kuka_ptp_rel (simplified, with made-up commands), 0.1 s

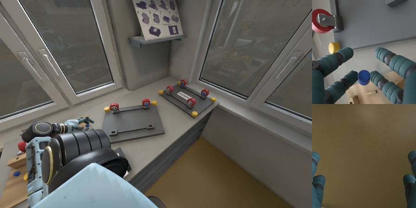R joints 53 92 -121 132 32 -45 56, 173 -338 573, 1 0 -100, 99 16 1, 112, tips 19 -66 131, 19 66 131, -19 66 131, -19 -66 131. L joints -36 0 92 115 76 -83 -33, 110 608 766, 68 25 -69, -51 -52 -69, 27, tips 19 21 131, 19 -21 131, -19 -15 130, -19 15 130. Torso joints 557. Base. Head 44 41. Camera 110 58 1266, 54 53 -65, 70 -72 0

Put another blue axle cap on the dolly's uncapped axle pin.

L: PTP_REL {A1 -0.78, A2 2.88, A3 -2.88, A4 0.70, A5 -2.63, A6 0.38, A7 -2.64}
L: GRIP(27.1)
